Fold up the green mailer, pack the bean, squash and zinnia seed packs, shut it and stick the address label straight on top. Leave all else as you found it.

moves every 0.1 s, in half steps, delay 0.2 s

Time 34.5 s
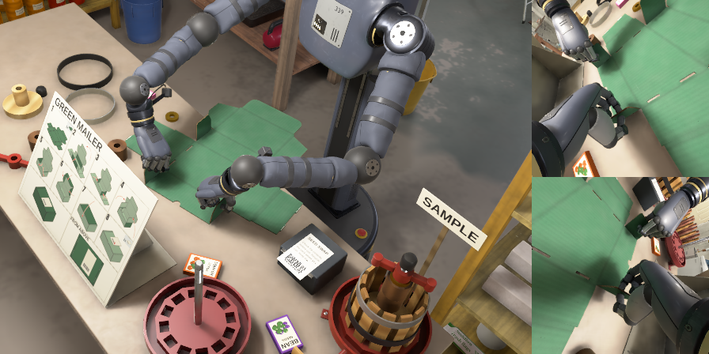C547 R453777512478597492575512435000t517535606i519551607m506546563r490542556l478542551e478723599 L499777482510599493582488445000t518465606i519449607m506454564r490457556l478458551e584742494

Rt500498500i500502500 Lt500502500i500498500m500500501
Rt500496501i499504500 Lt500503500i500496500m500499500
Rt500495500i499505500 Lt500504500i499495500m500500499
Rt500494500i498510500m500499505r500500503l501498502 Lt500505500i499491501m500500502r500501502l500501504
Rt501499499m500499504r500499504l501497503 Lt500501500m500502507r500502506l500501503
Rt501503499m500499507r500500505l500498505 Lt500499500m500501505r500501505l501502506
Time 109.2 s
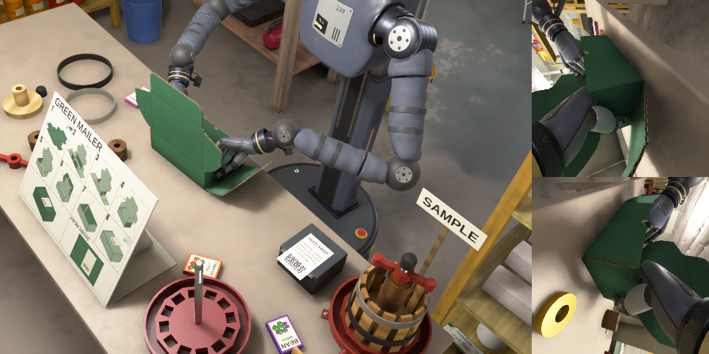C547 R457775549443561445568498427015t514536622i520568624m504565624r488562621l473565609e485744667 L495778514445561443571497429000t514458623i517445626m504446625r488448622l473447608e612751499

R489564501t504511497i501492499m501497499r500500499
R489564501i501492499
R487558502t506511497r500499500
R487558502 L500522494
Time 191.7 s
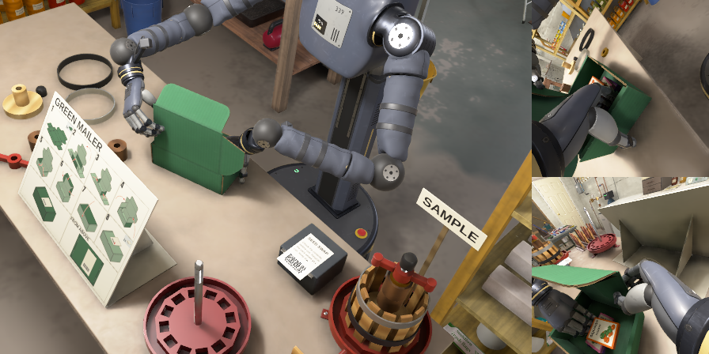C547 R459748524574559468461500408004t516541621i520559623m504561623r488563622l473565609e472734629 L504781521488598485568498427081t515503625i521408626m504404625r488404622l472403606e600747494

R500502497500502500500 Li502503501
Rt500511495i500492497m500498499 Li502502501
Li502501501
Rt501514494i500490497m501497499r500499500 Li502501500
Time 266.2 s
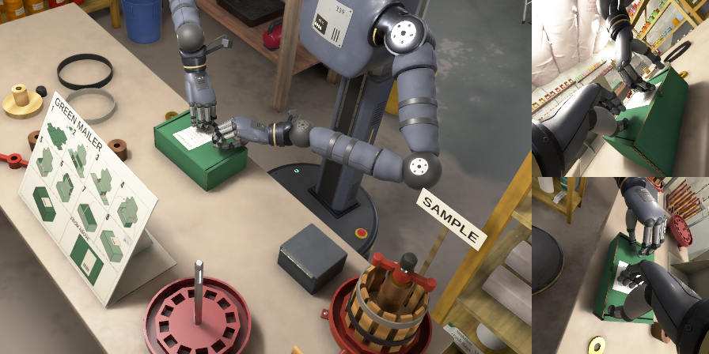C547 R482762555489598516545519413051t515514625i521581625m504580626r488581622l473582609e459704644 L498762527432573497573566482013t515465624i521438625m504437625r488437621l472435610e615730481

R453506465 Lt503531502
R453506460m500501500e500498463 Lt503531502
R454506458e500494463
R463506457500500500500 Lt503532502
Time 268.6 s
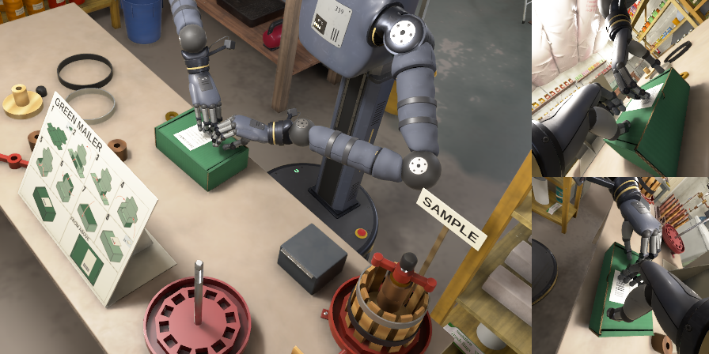C547 R487760551494600508546509412070t515505625i521589626m504590626r488590622l472591609e460706644 L498760527433574497573566482023t518475624i521437625m504437625r488437621l472434610e615729481

R464438545 L529450491t500540487i500474500m500474500r500476500l499479498e518448479
R457442553l500502499 L535444490t500518493i500475499m500478501r500478501l500481495e524434475
R455442556 L538442490t498494503i500483499m500481500r500478499l501488495e530434481
R453442557m500499500 L538444490t496484507m500488499l501492496e536438486
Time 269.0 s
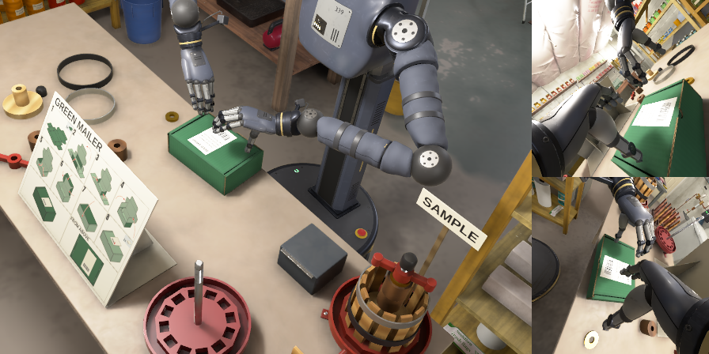C547 R480745559494600508546510412096t515488623i521602626m504607625r488607622l472604602e459699652 L503750525433574497574565483096t519528616i521409626m504410625r488411622l472409609e617720476

R455444556 L539444489t496485506i500496499m500493499e538436490
R460450550 L536450489t498492503i500497499l499494497e534438495
R477470530 L521470494l499495497e521462497
R491490511 Lt500499501e506488500
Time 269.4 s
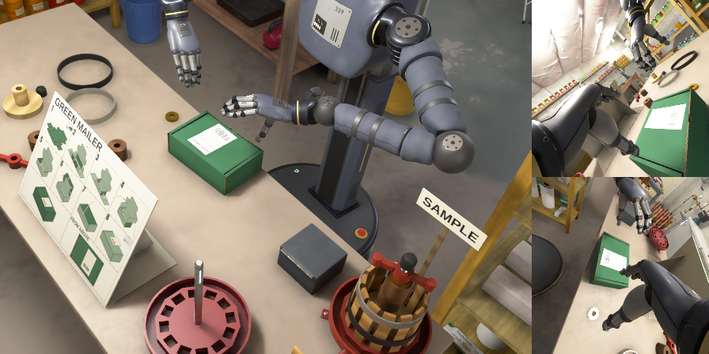C547 R470733571494600508546510412096t515488623i521602626m504606625r488607622l472604602e461694664 L511737523433574497574565483096t515514622i521396625m504394625r488394621l473400605e624706473

hold
hold
hold
hold
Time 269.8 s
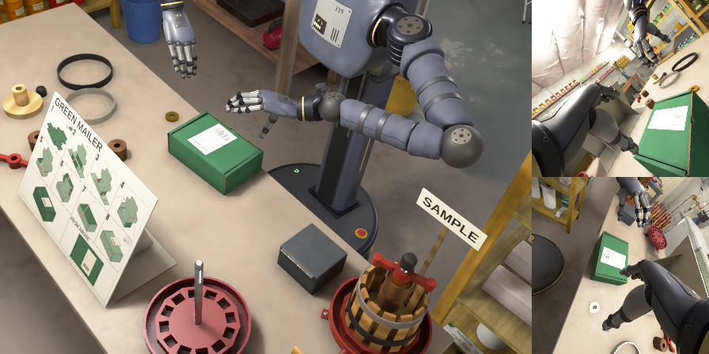C547 R468730573494600508546510412096t515488623i521602626m504606625r488607622l472604602e462692667 L513735522433575497574565483096t515513623i521394624m504394625r488394621l473399604e627701473

L502498501
L503498503
R501502498
hold
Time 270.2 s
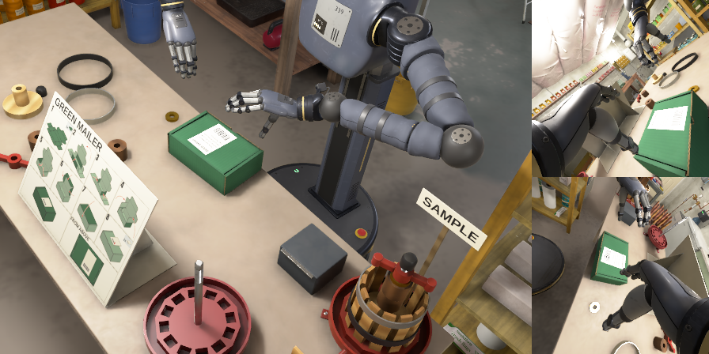C547 R468730574494599508546510412096t515488623i521602626m504606625r488607622l472604602e462692667 L513735523433574497574565482096t515512623i521394624m504394625r488394621l473399604e627701473

hold
hold
hold
hold
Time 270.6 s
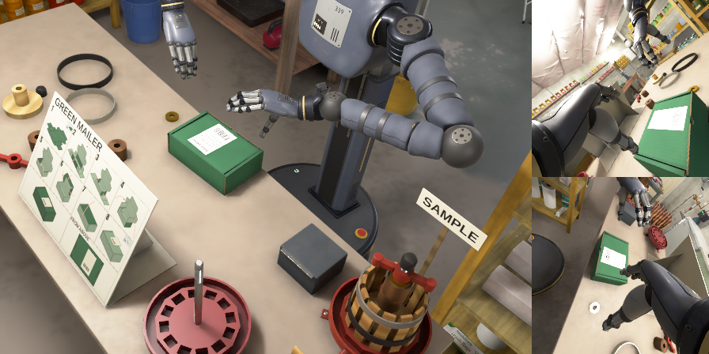C547 R468731573494599508546510412096t515488623i521602626m504606625r488607622l472604602e462692667 L513735523433574497574565483096t515512623i521394624m504394625r488394621l473399604e627701473

hold
hold
hold
hold
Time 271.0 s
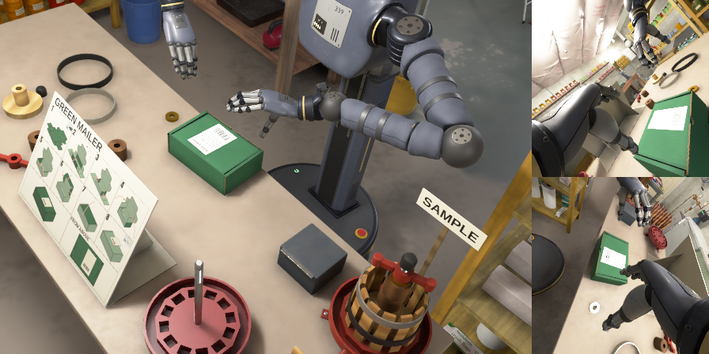C547 R468731573494599508546510412096t515488623i521602626m504606625r488607622l472604602e462692667 L513735523433574497574565483096t515512623i521394624m504394625r488394621l473399604e627701473

hold
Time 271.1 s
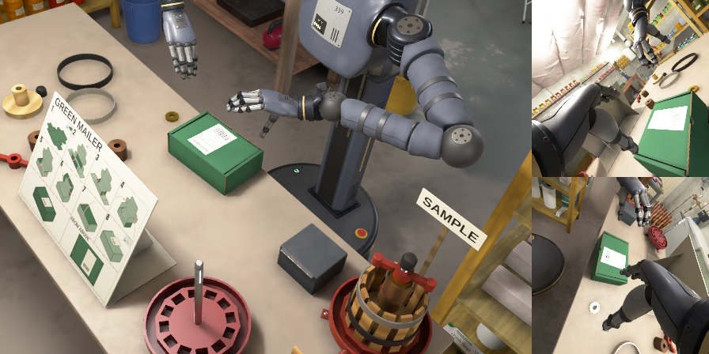C547 R468731573494599508546510412096t515488623i521602626m504606625r488607622l472604602e462692667 L513735523433574497574565483096t515512623i521394624m504394625r488394621l473399604e627701473

hold
hold
hold
hold
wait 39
done
